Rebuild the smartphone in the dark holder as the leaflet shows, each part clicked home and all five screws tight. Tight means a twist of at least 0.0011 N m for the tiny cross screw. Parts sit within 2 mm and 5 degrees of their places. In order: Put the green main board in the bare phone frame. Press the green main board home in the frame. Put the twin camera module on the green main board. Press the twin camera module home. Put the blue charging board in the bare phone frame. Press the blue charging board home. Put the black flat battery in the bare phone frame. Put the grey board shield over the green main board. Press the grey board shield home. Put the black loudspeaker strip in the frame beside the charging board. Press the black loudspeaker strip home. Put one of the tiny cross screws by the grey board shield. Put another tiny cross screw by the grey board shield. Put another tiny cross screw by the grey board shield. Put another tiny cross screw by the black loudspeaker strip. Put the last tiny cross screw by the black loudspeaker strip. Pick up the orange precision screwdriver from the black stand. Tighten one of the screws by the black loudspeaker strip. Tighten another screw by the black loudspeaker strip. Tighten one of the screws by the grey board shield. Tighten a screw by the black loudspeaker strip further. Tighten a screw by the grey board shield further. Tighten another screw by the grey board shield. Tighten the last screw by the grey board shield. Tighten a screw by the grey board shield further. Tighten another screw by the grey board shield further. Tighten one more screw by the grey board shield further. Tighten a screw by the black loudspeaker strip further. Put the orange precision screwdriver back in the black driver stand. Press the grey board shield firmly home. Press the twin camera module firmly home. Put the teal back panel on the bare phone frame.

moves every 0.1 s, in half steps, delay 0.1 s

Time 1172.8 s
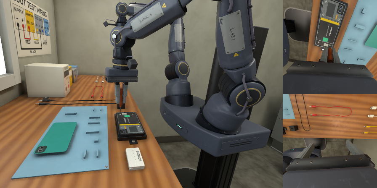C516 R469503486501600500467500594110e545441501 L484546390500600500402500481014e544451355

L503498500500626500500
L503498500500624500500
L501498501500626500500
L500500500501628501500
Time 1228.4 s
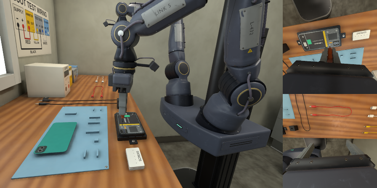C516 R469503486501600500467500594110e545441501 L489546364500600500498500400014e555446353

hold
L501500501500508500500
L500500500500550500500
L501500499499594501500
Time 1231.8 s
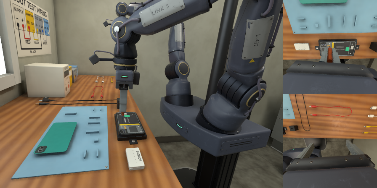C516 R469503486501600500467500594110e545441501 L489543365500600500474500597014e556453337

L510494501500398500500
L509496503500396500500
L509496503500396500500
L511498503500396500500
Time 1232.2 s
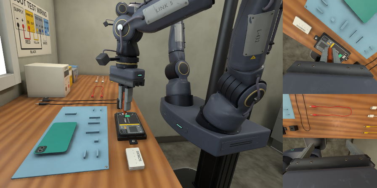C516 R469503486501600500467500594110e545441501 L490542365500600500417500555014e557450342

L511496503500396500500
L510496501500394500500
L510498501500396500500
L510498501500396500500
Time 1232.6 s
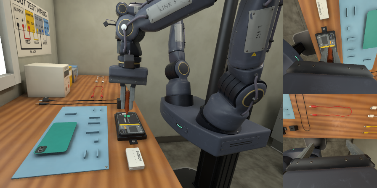C516 R469503486501600500467500594110e545441501 L492542366500600500401500484014e559447346

L511498503500396500500
L511498503500394500500
L510498501500396500500
L510498501500396500500
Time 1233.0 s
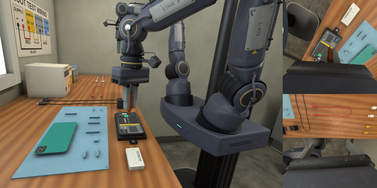C516 R469503486501600500467500594110e545441501 L494542366500600500439500421014e561445349

L510498501500398500500
L511500503500396500500
L511500503500396500500
L510500501500394500500
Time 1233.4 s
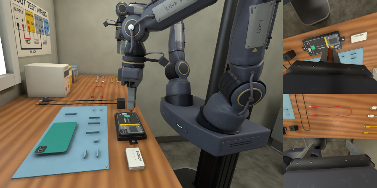C516 R469503486501600500467500594110e545441501 L496542366500600500507500400014e562443353

L510500501501394501500
L510500501501394501500
L511500503500394500500
L509500503500394500500
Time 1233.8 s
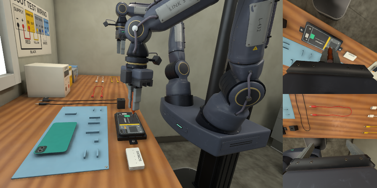C516 R469503486501600500467500594110e545441501 L497542367500600500574500432014e564442356

L509500503500396500500
L510500501500396500500
L511502503500394500500
L511502503500394500500
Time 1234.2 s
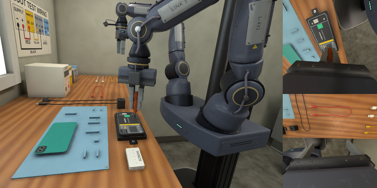C516 R469503486501600500467500594110e545441501 L499542367500600500600500500014e564441360

L510502501500396500500
L510502501501396501500
L510504501500396500500
L509504503500396500500
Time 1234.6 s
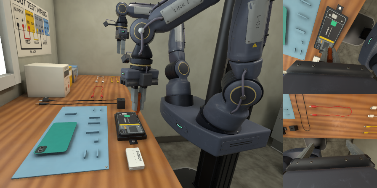C516 R469503486501600500467500594110e545441501 L501543368500600500574500567014e565440364

L507504501500404500500
L506504500500418500500
L504504499500438500500e496498530
L503504500500458500500e494498544
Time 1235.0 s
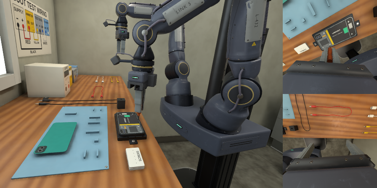C516 R469503486501600500467500594110e545441501 L502544368500600500519500598014e565439368

L501502501499476501500
hold
hold
hold
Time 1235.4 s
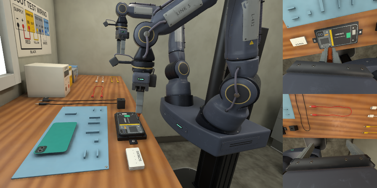C516 R469503486501600500467500594110e545441501 L502545368500600500504500600014e564439373

L504502499e497500509
Le496500513
hold
L503500500
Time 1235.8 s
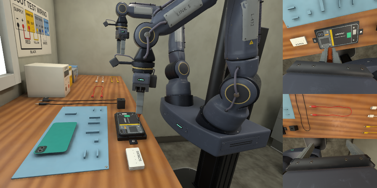C516 R469503486501600500467500594110e545441501 L502545368500600500505500600014e564439374

hold
hold
hold
L501500499500508500500e496502510
L501500499500550500500e496502501
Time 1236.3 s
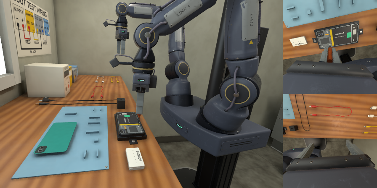C516 R469503486501600500467500594110e545441501 L502545368500600500505500600014e564439375

L501500501500594500500
L503500500500620500500
L504500499500626500500
L503498500500626500500
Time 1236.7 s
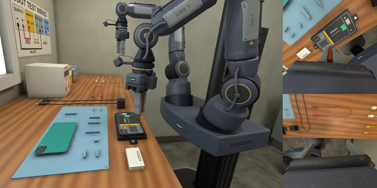C516 R469503486501600500467500594110e545441501 L502546368500600500565500576014e564439369

L503498500500624500500
L503498500500626500500
L503498500500616500500
L503498500500578500500
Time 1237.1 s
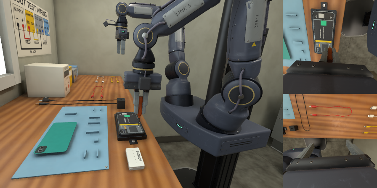C516 R469503486501600500467500594110e545441501 L502545368500600500600500497014e565440363

L503500500500530500500
hold
hold
L500496500500500500500
hold
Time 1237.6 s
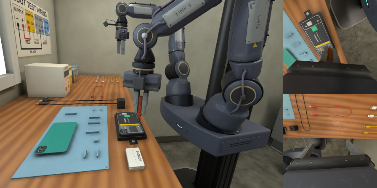C516 R469503486501600500467500594110e545441501 L502546368500600500597500474014e565440362

hold
hold
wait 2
L501500501500508500500
L501500501500550500500
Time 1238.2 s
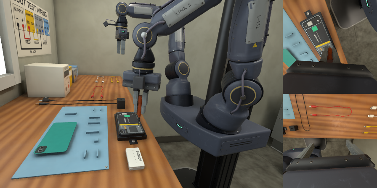C516 R469503486501600500467500594110e545441501 L502545368500600500596500474014e565440362

L503500500500596500500
L503500497500620500500
L503500497500622500500
L503498500500624500500
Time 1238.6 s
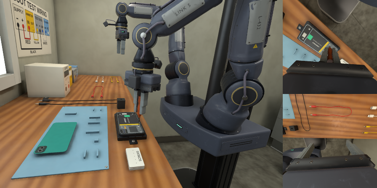C516 R469503486501600500467500594110e545441501 L502546368500600500560500420014e565441358

L503498500500628500500
L503498500500628500500
L501500499500616500500
L501500499500578500500
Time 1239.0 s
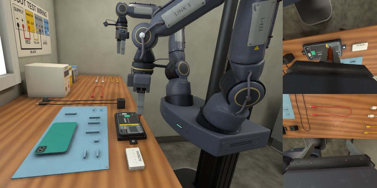C516 R469503486501600500467500594110e545441501 L502545368500600500475500403014e565442354

L501500499500530500500
hold
L501498501
hold
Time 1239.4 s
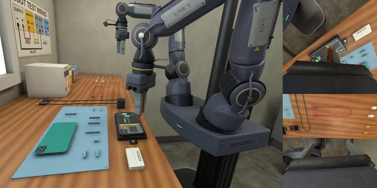C516 R469503486501600500467500594110e545441501 L502546368500600500454500411014e565442353

hold
hold
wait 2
L501500501500550500500
L500500500500600500500
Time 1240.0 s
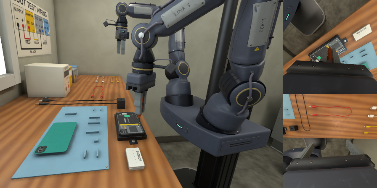C516 R469503486501600500467500594110e545441501 L502546368500600500444500417014e565442353

L501498499500624500500
L501498499500624500500
L503498500500626503500
L501500501501628501500
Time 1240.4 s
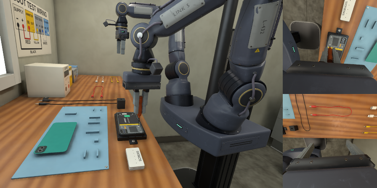C516 R469503486501600500467500594110e545441501 L502546368500600500400500491014e565444349

L500498500500626500500
L500500500500624500500
L503498500499626501500
L503498500499628501500
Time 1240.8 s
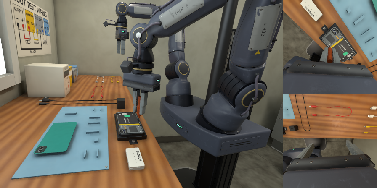C516 R469503486501600500467500594110e545441501 L502546368500600500431500572014e564446345

L501498501500624500500
L501500501500618500500
L500500500500576500500
hold
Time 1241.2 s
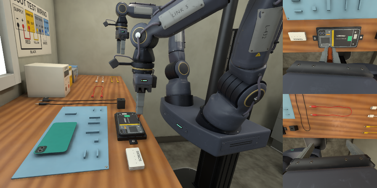C516 R469503486501600500467500594110e545441501 L502546368500600500499500600014e564447341

hold
L503498500500500500500
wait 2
L503496500
L503494500500492500500
L501494499500450500500
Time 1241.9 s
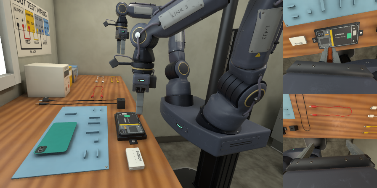C516 R469503486501600500467500594110e545441501 L502545368500600500502500600014e564447341

L501496499501404501500
L503498500501380501500
L503498500500376500500
L503498500500376500500
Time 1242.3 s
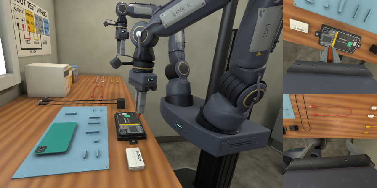C516 R469503486501600500467500594110e545441501 L502545368500600500440500580014e565445345

L501498499500376500500
L503500500500374500500
L501500499500376500500
L503500500500376500500e500492525
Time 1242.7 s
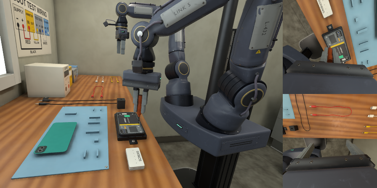C516 R469503486501600500467500594110e545441501 L502545368500600500400500504014e565444348

L503498500500374500500
L504498501500372500500
L503498500500372500500
L503500500500374500500
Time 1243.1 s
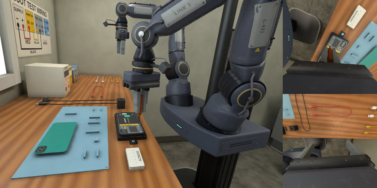C516 R469503486501600500467500594110e545441501 L502545368500600500434500425014e566442353

L501498501500372500500
L501498501501374501500
L501498501501374501500
L503500500500372500500
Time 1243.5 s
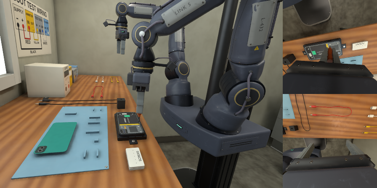C516 R469503486501600500467500594110e545441501 L502545368500600500517500402014e566441356

L503500500500374500500
L501498501500372500500
L501498501501374501500
L500498500501372501500
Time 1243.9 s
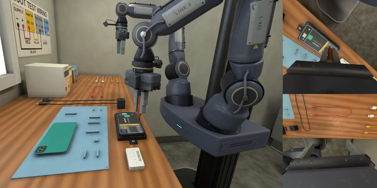C516 R469503486501600500467500594110e545441501 L502545368500600500588500453014e566440361

L501500499500376500500
L501498499500372500500
L503498500500374500500
L503498500500374500500
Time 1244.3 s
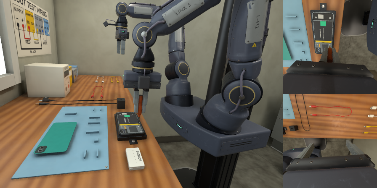C516 R469503486501600500467500594110e545441501 L502545368500600500592500539014e565439366

L500500500500376500500e494496541
L500500500500374500500
L501502499500380500500e488498567
L501500499499424501500
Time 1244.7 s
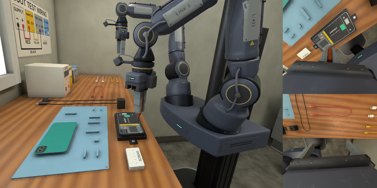C516 R469503486501600500467500594110e545441501 L502545368500600500527500596014e564439376

L500498500499472501500
hold
hold
L503500500500500500500
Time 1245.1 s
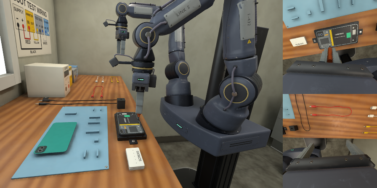C516 R469503486501600500467500594110e545441501 L502545368500600500505500600014e563439379

hold
L503500500e497502511
L504502499500508500500e496502516
L503502500500550500500e497502500
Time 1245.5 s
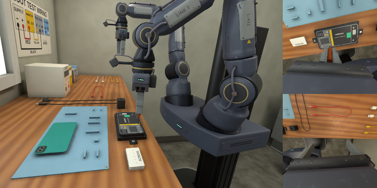C516 R469503486501600500467500594110e545441501 L502545368500600500507500600014e563439381

L503502500500596500500
L503500500500620500500
L504500499500622500500
L503500500500626500500
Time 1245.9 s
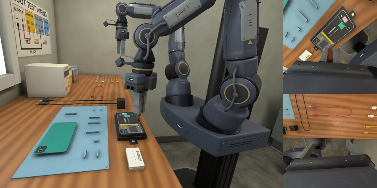C516 R469503486501600500467500594110e545441501 L502546368500600500573500568014e564439374

L503498500501626499500
L503498500501626499500
L503500500501624501500
L503500500501628501500
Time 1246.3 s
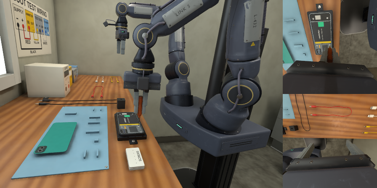C516 R469503486501600500467500594110e545441501 L502546368500600500599500485014e565440366

L503498500500624500500
L501498499500628500500
L501498499500628500500
L501500499500624500500
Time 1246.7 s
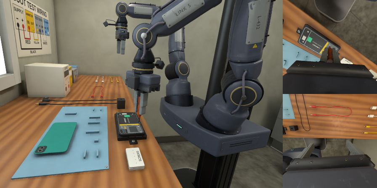C516 R469503486501600500467500594110e545441501 L502546368500600500551500414014e565441360

L503500500500628500500
L503498500500626500500
L501498499500628500500
L501500499500628500500
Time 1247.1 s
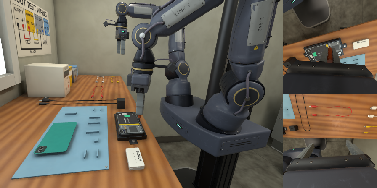C516 R469503486501600500467500594110e545441501 L502545368500600500464500407014e565442355

L501500499500624500500
L501500499501626501500
L501498499501626501500
L501498499499626501500
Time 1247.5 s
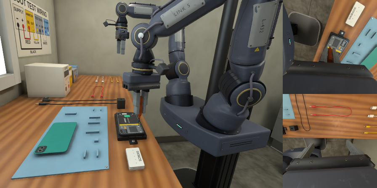C516 R469503486501600500467500594110e545441501 L502546368500600501405500469014e565443351

L501500501499626501500
L501500501500630500500
L501500501500626500500
L500498500500626500500
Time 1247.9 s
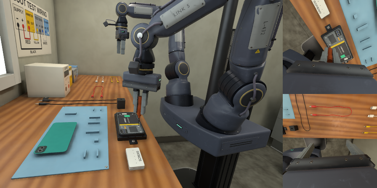C516 R469503486501600500467500594110e545441501 L502546368500600500416500555014e565445347

L501498501500626500500
L503500500500628500500
L503500500501618501500
L501498501501574501500
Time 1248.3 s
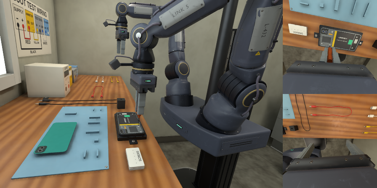C516 R469503486501600500467500594110e545441501 L502546368500600500489500599014e565446343

L501498501500530500500
hold
L501500499
hold
L501496499
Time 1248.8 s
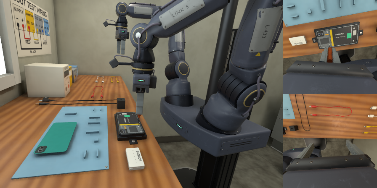C516 R469503486501600500467500594110e545441501 L502546368500600500502500600014e564447343

L503492500500492500500
L503494500500452500500
L503496500500406500500
L503498500500380500500
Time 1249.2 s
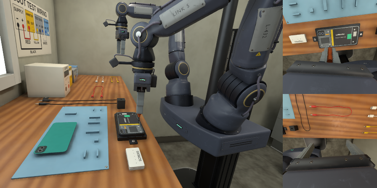C516 R469503486501600500467500594110e545441501 L502545368500600500480500598014e565446344

L501498499500374500500
L501500499500372500500
L501498499500372500500
L503498500500372500500
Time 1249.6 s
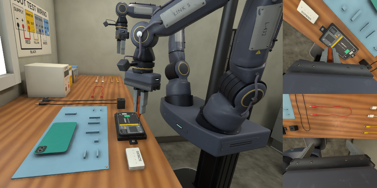C516 R469503486501600500467500594110e545441501 L502545367500600500411500546014e565444348

L503498500500376500500e500490525
L503500500500374500500
L501500501500376500500
L504500501500374500500
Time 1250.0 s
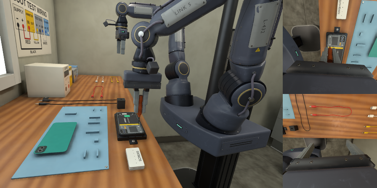C516 R469503486501600500467500594110e545441501 L502545368500600500408500460014e566442352

L503498500500374500500
L503498500500374500500
L501498501500372500500
L501498501500372500500
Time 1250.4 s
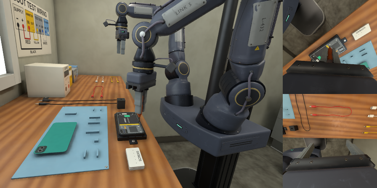C516 R469503486501600500467500594110e545441501 L502545368500600500473500404014e566441356

L501498501500372500500
L503500500500372500500
L503500500500374500500
L503500500501374501500
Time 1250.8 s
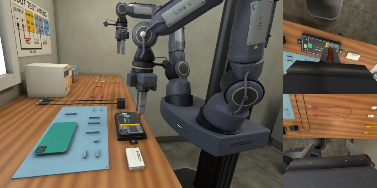C516 R469503486501600500467500594110e545441501 L502545368500600500559500419014e565440360

L501498501501376501500
L501498501500374500500
L500498500500374500500
L501500499500374500500
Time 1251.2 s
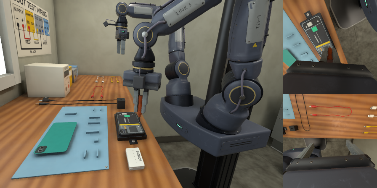C516 R469503486501600500467500594110e545441501 L502545368500600500600500495014e565439365

L501500499500374500500e496496538
L500498500500376500500
L500498500500374500500
L501500499500374500500
